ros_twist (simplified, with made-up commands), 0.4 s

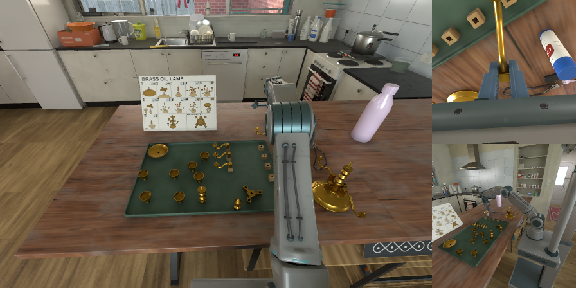R 689 -131 1020, -9 -22 -97, 91 -41 1, 13. Base. Camera 9 150 1542, 76 0 -65, -1 -100 0

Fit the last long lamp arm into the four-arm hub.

twist: {linear: {x: -0.092, y: -0.125, z: 0.043}, angular: {x: 0.00, y: -0.02, z: -1.16}}
gripper: {position: 0.000}
cmd_vel: {linear: {x: 0.000, y: 0.000}, angular: {z: 0.000}}
